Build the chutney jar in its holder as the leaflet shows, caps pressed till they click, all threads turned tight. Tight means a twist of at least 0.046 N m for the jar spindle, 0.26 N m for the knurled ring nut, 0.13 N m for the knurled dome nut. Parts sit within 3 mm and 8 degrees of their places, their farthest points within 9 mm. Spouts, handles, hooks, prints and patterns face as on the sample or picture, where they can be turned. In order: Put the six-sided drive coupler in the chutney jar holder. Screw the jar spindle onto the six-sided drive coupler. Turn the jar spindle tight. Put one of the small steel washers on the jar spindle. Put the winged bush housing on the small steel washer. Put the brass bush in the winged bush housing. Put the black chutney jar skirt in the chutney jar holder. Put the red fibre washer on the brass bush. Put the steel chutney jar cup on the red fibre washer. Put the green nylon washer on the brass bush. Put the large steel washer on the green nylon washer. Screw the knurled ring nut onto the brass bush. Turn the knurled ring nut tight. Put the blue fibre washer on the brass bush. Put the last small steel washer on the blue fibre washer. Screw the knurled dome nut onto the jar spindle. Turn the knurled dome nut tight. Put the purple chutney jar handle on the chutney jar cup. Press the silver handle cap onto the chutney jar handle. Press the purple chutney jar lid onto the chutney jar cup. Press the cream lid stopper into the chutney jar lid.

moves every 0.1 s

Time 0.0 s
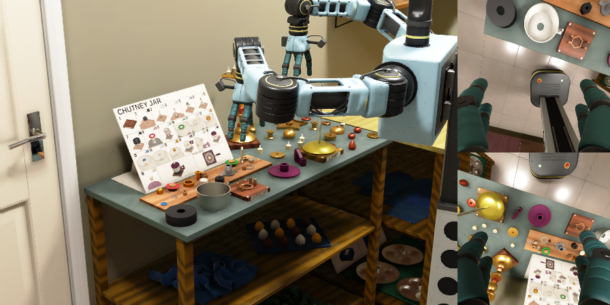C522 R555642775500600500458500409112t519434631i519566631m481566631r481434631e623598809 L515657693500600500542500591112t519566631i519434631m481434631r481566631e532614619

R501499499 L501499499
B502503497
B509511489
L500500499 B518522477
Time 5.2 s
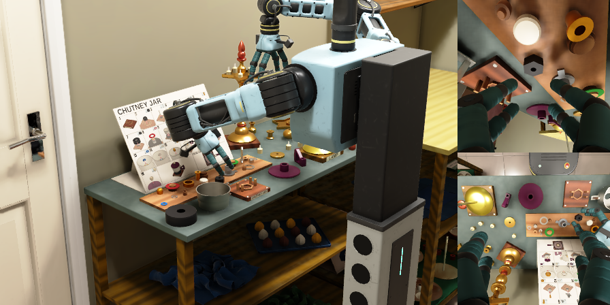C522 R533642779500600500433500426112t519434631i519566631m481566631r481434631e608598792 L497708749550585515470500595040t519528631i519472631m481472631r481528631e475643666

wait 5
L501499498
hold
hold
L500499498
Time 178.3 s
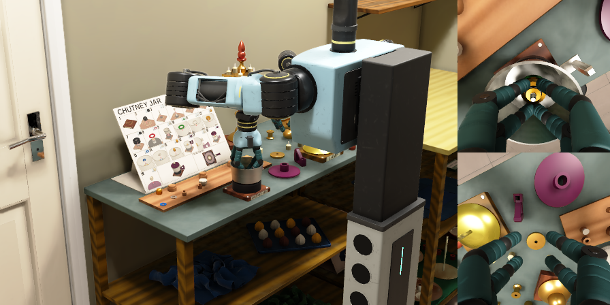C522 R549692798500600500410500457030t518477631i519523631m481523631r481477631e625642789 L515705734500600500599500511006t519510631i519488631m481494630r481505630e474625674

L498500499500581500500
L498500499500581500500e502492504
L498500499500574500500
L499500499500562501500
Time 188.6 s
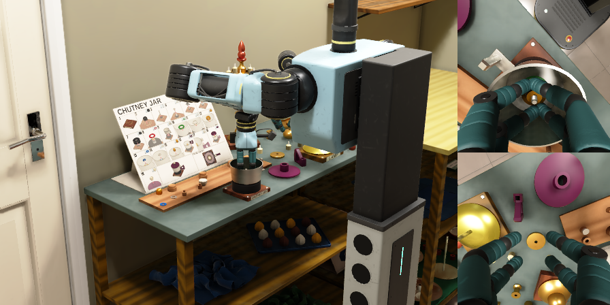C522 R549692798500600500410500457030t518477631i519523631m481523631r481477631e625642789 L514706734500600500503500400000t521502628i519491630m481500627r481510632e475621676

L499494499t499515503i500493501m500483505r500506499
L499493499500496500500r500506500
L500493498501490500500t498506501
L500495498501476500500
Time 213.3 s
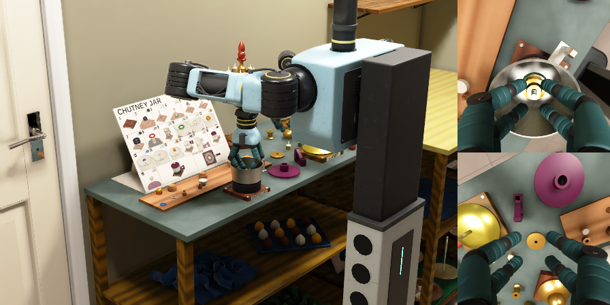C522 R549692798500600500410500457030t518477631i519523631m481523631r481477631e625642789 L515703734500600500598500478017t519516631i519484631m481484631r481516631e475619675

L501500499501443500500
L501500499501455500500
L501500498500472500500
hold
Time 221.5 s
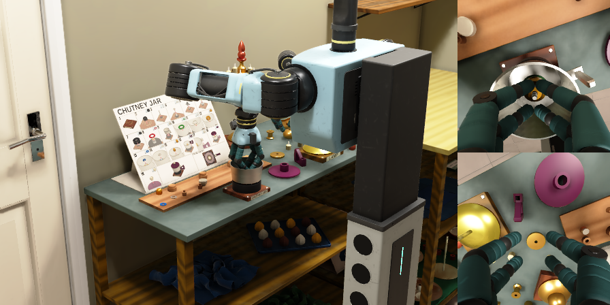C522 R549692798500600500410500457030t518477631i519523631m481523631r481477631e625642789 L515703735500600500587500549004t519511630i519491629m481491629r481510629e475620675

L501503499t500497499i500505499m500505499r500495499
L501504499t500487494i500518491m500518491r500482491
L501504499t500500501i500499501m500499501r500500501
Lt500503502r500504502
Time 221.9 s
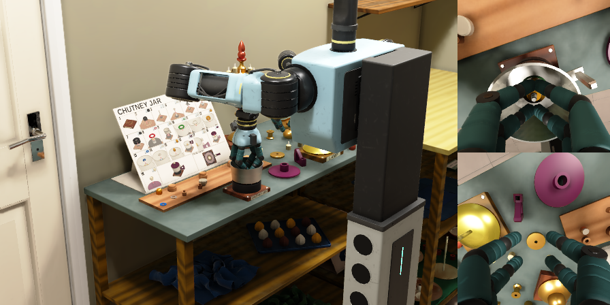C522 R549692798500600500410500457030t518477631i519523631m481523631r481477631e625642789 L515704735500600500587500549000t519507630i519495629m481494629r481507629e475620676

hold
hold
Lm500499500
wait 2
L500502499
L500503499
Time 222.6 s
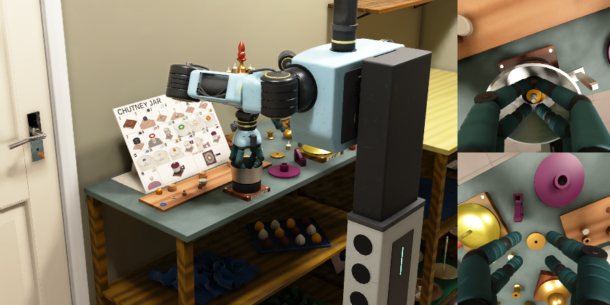C522 R549692798500600500410500457030t518477631i519523631m481523631r481477631e625642789 L515705735500600500587500549004t519510631i519490631m481490631r481510631e475621676

L500506499
L500507499
L500507499
L500508499
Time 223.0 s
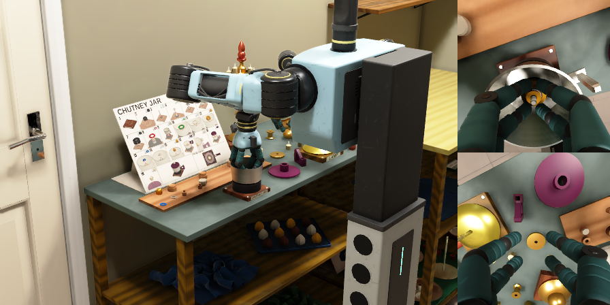C522 R549691798500600500410500457030t518477631i519523631m481523631r481477631e625642789 L515706735500600500587500549004t519510631i519490631m481490631r481510631e475621676

hold
hold
hold
L500507499500505500500
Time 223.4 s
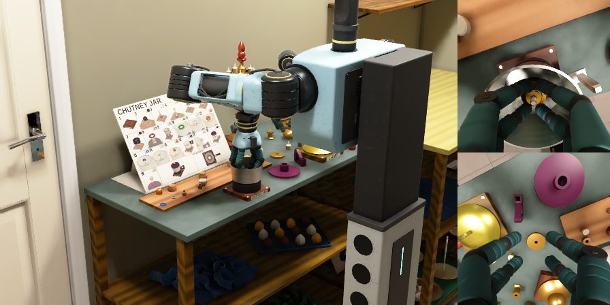C522 R549692798500600500410500457030t518477631i519523631m481523631r481477631e625642789 L515706735500600500587500549004t519510631i519490631m481490631r481510631e475622676

L500507499500510500500t500501500r500501501
L500508499500516500500i500499500m500500501
L500508499500519500500
L500508499500520500500m500499502
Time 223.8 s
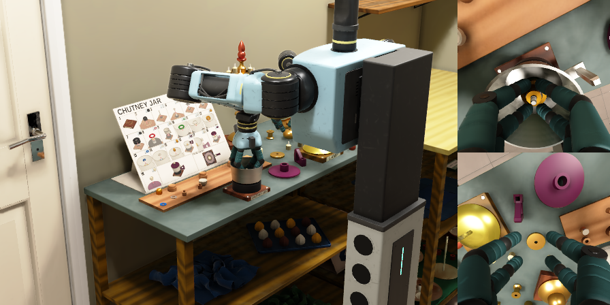C522 R549691798500600500410500457030t518477631i519523631m481523631r481477631e624642789 L515706734499600500594501534004t520509630i519489631m481492630r481511631e475621676

L500508499500518500500t499502501m500498502
L500508499500513500500m500497502r500499500
Lt498503502i500501501m500495503r500498500
Lt498504502i500502500m500494503
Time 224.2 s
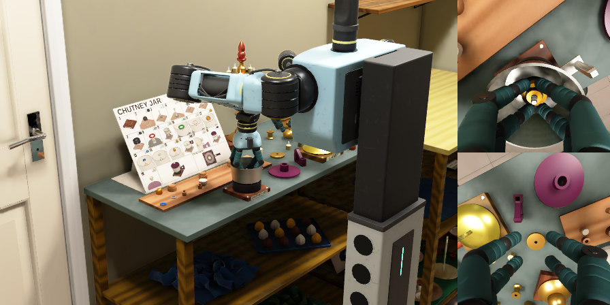C522 R549691798500600500410500457030t518477631i519523631m481523631r481477631e624642789 L515706734499600500597501522005t520508630i519488631m481493630r481512632e475621676

Lm500493503r500497499
L500508500i500503500
Lt497505502m500492503r500496499
L500508500500504499500m500491503
L500509500500509499500t497505503i500504500r500496499
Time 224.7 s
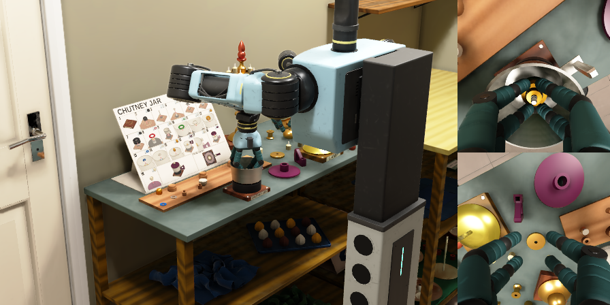C522 R549691798500600500410500457030t518477631i519523631m481523631r481477631e624642789 L515706734499600501598501521006t519510631i519488631m481492630r481512632e475621676

L500510500499514499500t497505502m500491503
L500511499499517500500t497504502r500496498
L500511499499516500500i500506499r500495498
Li500507498m500491503
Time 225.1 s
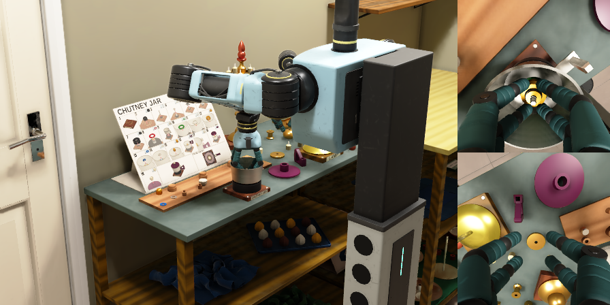C522 R549691798500600500410500457030t518477631i519523631m481523631r481477631e624642789 L515706734500600500600500507008t518510631i519487632m481491630r481512632e476621677

L499511499500507500500
Li500508497m500491504r500495498
Li500508497m500490504
Li500509497r500494498
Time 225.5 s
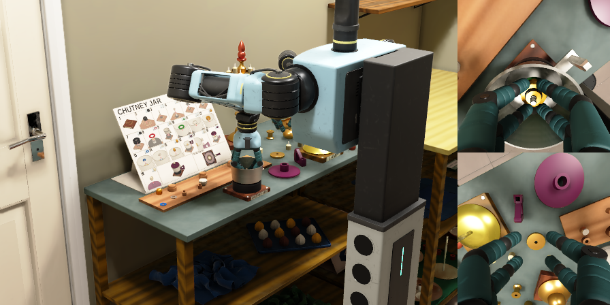C522 R549691798500600500410500457030t518477631i519523631m481523631r481477631e624642789 L515706734500600501600500502007t518511631i519487632m481491630r481512631e475621676

hold
L499511500499507500500i500509497m500489504
L499511500499512500500
L499511500499517500500i500510496
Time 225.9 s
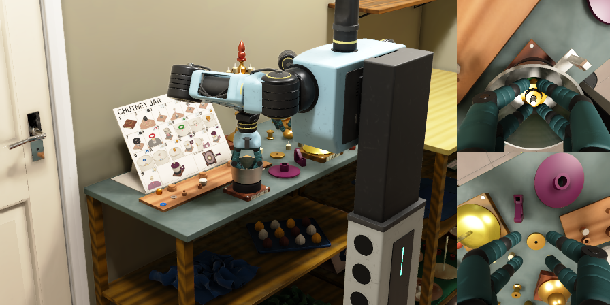C522 R549691798500600500410500457030t518477631i519523631m481523631r481477631e624642789 L515706734500600500600500498008t518511631i519487632m481491630r481512631e476621676

L499511500500518500500m500488504r500493497
L499511500500514500500i500511496
Lt498499500i500512496
Lm500486505
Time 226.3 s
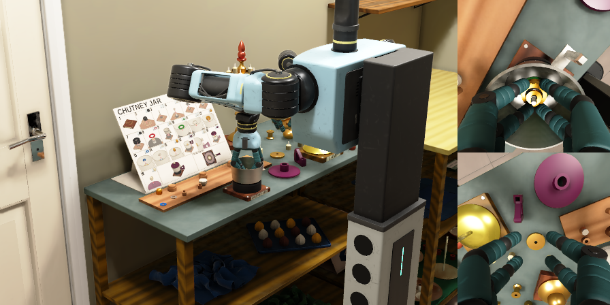C522 R549691798500600500410500457030t518477631i519523631m481523631r481477631e624642789 L515707734500600500599500484012t518515633i519487632m481492630r481510631e476621676

Lt498497499i500513496m500485505r500494498
Lt498496499
Lt498495498m500484505
L500508500i500514495m500483505
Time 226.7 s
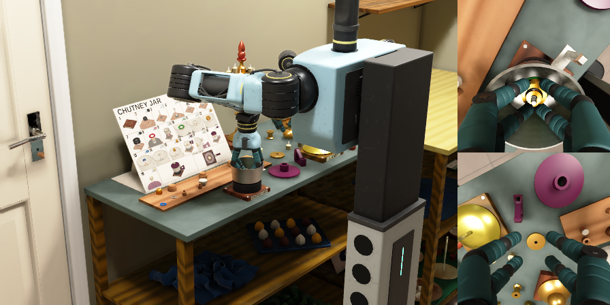C522 R549691798500600500410500457030t518477631i519523631m481523631r481477631e624642789 L515707734500600500599500483011t518514633i519487632m481492630r481510631e476621676

L500505500t498494498
R499500499500499501500t500502499i500498499m500497499r500503499 L500501500t499494498i500514495
R499500495501495501500t500505499i500493499m500492498r500508498 L499496499t499494498i500515495
R497500484503485502500t500501500i500499500m500498500r500502500 L499494499500499501500t499494497i500515494m500493501
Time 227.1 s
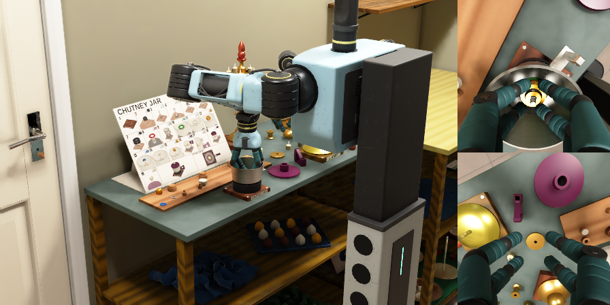C522 R549692798499600500410499456026t518479631i519521630m481521631r481480631e625642789 L515706735500600500598500482005t518512632i519491631m481481634r481510631e475621676

R494501470506471504500t500504499i500495499m500494499r500506499 L499494499500495500500t500494498m500497501r500495499
R490501456508456507500t500501500i500499500m500499500r500501500 L500495498500483500500m500501499
R487501446510445510500t500504499i500494498m500494498r500506498 L500496498500465500500i500510495m500508497
R485502442509438512500t500500501i500499500m500499500r500501500 L500497498500447500500t500497499m500511497e500500500
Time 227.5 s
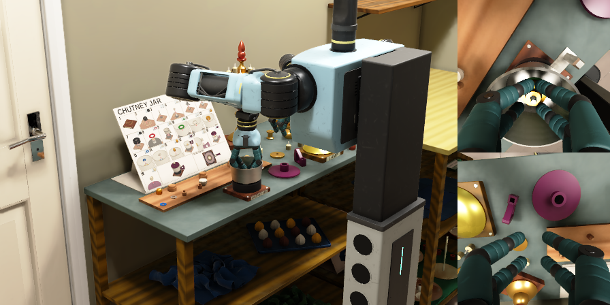C522 R546692787492599506434499425019t518482630i519518630m481517630r481484630e627642789 L515705735500600500600500497000t518508631i519493630m481480634r481511632e475620676

R482502441507435514500t500499501i500502501m500503501r500497501 L500498499501433500500i500508496m500509497
R480503442504434515500i500503502 L500499499501425500500t501501500i500506497
R478503442501434516500m500503501r500497501 L500499498500421500500t501501500i500504498m500504499
R476503443499435516500e494506499 L500500497500420500500t501501500i500498500m500503499r500498499
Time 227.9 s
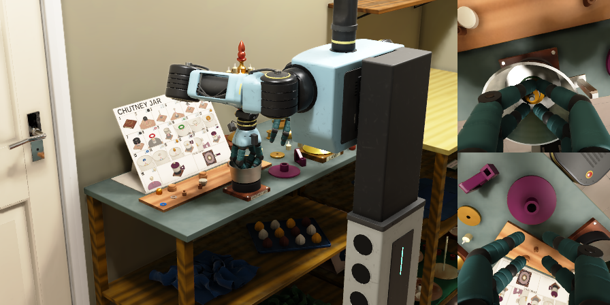C522 R540693769474596500500500400022t518481631i519519631m481519631r481481631e628643788 L515704735500600500575500567000t518509631i519496629m481488631r481506630e475621676

R474504446496437515500e485508500 L500500498500420500500i500495502r500502500
R475506452495444513500 L500501499500420500500i500494502r500504501
R480510463495457510500 L500500499500420500500r500504501e500503500
R486511475496471507500 L500500499500420500500
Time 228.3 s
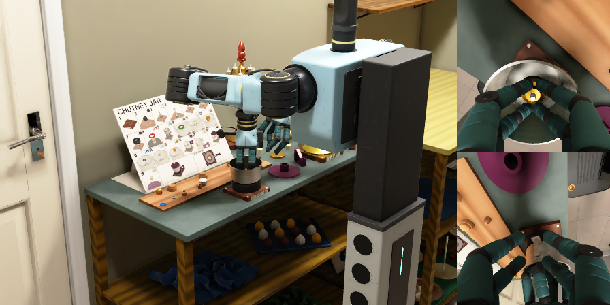C522 R532695753468592476559500420022t518481631i519519631m481519631r481481631e623646787 L515704735500600500497500600003t519510631i519491631m481490631r481508630e475622675

R493508486 L501500498501421500500
L501500499501429500500
L501500499500443500500
L500500499500461500500
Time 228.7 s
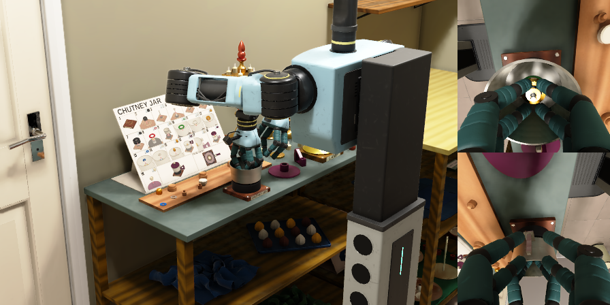C522 R530697749468590470570500428022t518481631i519519631m481519631r481481631e621648787 L515704734499600500426499568004t519510631i519490631m481490631r481510631e474624674

hold
R500500499
L501500499500497500500
hold
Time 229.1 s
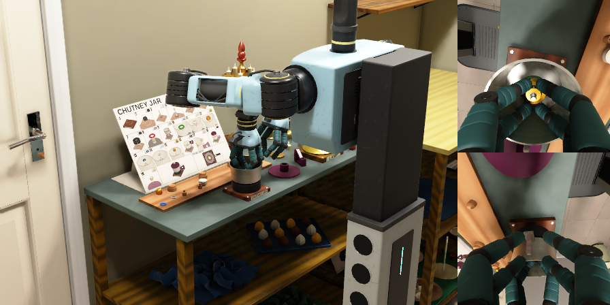C522 R530697749468590470569500428022t518481631i519519631m481519631r481481631e621648787 L515704734499600500415499553004t519510631i519490631m481490631r481510631e474624674

hold
Li500499500
R500500499
R499500500500498500500
R497501502500497500500
R495504503500495500500 Lt500501500
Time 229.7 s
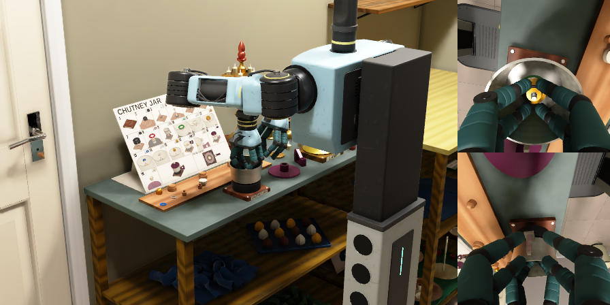C522 R530697750469590469570500429022t518481631i519519631m481519631r481481631e621648787 L515704735499600500415499553004t519510631i519490631m481490631r481510631e475624675

R494508504500495500500
R496512502
R498514501
R500512499
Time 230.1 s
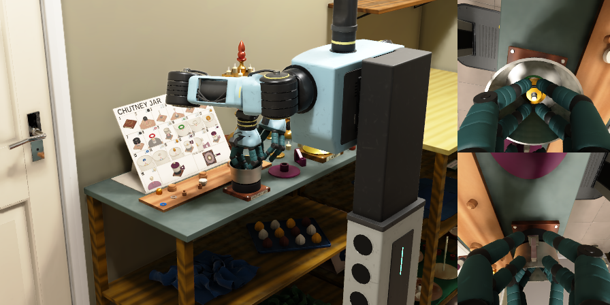C522 R528700751470590468573500432022t518481631i519519631m481519631r481481631e619650787 L515704735499600500415499553005t519511631i519490631m481490631r481510631e475624675

R500509499
R500505499
hold
hold
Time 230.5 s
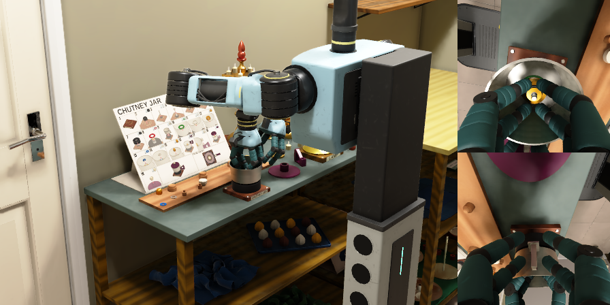C522 R528703751470590468573500432022t518481631i519519631m481519631r481481631e619650786 L515704735499600500415499553005t519511631i519490631m481490631r481510631e475624675

Rt500505500i500494500m500496500r500504500
hold
Rt500505500i500494500m500495500r500505500
Rt500505500i500494500m500495500r500505500
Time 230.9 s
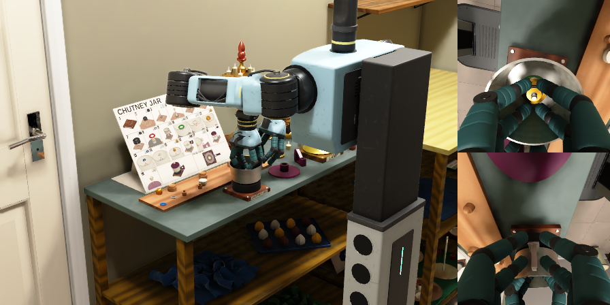C522 R528703751470590468573500432012t518486631i519514631m481515631r481485631e619650786 L515704735499600500415499553005t519511631i519490631m481490631r481510631e475624675

Rt500505500i500494500m500496500r500504500 Li500500501
Rt500505500i500494500m500495500r500505500
Rt500505500i500494500m500495500r500505500
Rt500505500i500495500m500495500r500505500
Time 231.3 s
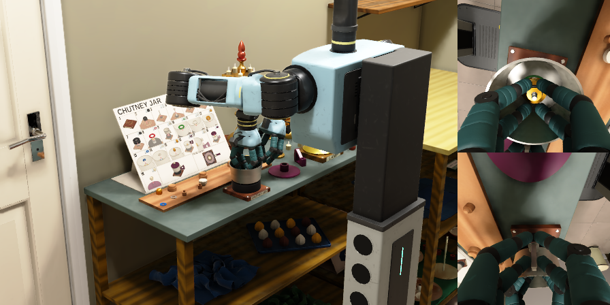C522 R528703751470590468573500432000t518492631i519507631m481511631r481489631e619650786 L515704734499600500415499553005t519511631i519490631m481490631r481510631e475624675

Rt500502499i500496498m500497499r500503499
R501500499t500505496i500490494m500490495r500510495 Li500499500
Rt500502498i500496497m500495497r500504497
R503500498m500496498r500504498
R504500498
